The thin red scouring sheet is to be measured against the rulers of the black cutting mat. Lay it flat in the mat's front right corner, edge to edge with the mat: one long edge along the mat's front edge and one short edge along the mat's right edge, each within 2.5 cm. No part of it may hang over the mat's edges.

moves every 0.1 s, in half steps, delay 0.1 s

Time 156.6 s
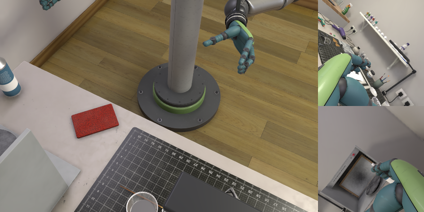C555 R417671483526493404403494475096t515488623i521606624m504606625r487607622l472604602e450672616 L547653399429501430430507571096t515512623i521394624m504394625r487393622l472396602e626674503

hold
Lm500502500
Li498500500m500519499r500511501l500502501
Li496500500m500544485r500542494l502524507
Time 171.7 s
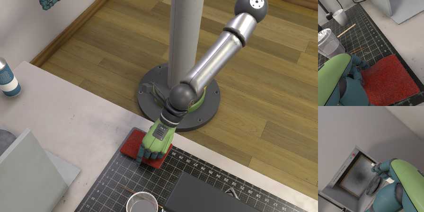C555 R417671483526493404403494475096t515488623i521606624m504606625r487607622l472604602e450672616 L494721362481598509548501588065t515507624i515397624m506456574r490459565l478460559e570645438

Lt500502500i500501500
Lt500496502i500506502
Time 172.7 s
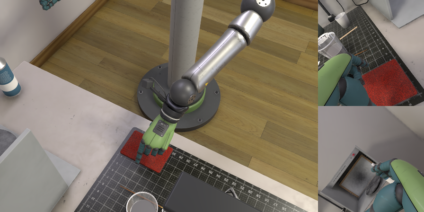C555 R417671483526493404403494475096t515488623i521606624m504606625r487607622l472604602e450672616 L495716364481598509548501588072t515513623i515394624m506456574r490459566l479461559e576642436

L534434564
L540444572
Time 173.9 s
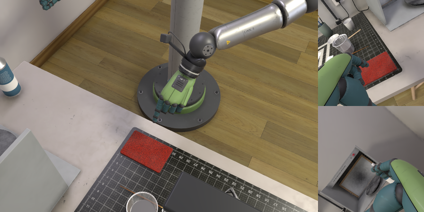C555 R417671483526493404403494475096t515488623i521606624m504606625r487607622l472604602e450672616 L508696386481598509548501588072t515513623i515394624m506456574r490459566l479461559e606634438

hold
hold
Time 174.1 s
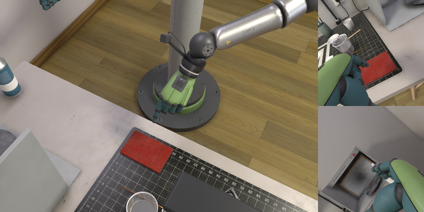C555 R417671483526493404403494475096t515488623i521606624m504606625r487607622l472604602e450672616 L508696386481598509548501588072t515513623i515394624m506456574r490459566l479461559e606634438

hold
hold
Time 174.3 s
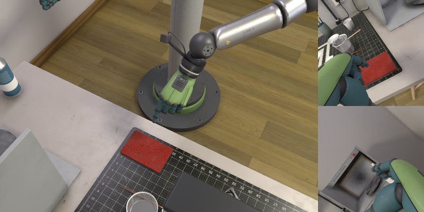C555 R417671483526493404403494475096t515488623i521606624m504606625r487607622l472604602e450672616 L508696386481598509548501588072t515513623i515394624m506456574r490459566l479461559e606634438

hold
hold
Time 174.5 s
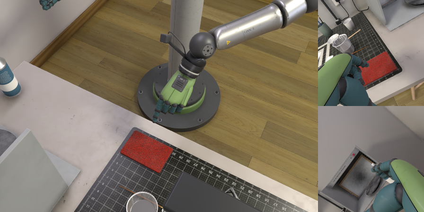C555 R417671483526493404403494475096t515488623i521606624m504606625r487607622l472604602e450672616 L508696386481598509548501588072t515513623i515394624m506456574r490459566l479461559e606634438

done
